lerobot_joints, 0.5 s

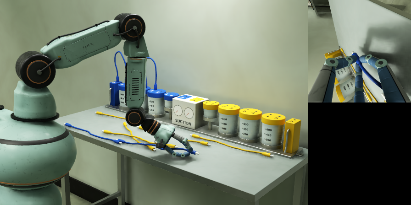R joints 23 60 119 -148 58 43, 451 -325 30, 47 -70 -54, 30 70 -64, 8, tips 0 -16 144, 10 3 146, -9 3 145. Torso joints 315. Base. Camera -842 -1274 676, 73 63 -27, 66 -75 0
{"j1.pos": 22.7, "j2.pos": 59.6, "j3.pos": 118.9, "j4.pos": -148.5, "j5.pos": 58.4, "j6.pos": 43.3, "grip.pos": 6, "thumb_x.pos": 0.0, "thumb_y.pos": -16.4, "thumb_z.pos": 144.3, "index_x.pos": 9.6, "index_y.pos": 2.8, "index_z.pos": 145.5, "middle_x.pos": -9.4, "middle_y.pos": 3.4, "middle_z.pos": 145.4, "t1.pos": 315.0, "forward.pos": 0.0, "left.pos": 0.0, "turn_left.pos": 0.0}

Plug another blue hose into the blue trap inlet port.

{"j1.pos": 22.9, "j2.pos": 56.4, "j3.pos": 120.9, "j4.pos": -148.3, "j5.pos": 57.2, "j6.pos": 42.5, "grip.pos": 13, "thumb_x.pos": 0.0, "thumb_y.pos": 3.1, "thumb_z.pos": 132.9, "index_x.pos": -21.5, "index_y.pos": -11.9, "index_z.pos": 121.1, "middle_x.pos": 20.9, "middle_y.pos": -12.4, "middle_z.pos": 121.1, "t1.pos": 315.0, "forward.pos": 0.1, "left.pos": 0.0, "turn_left.pos": 0.0}
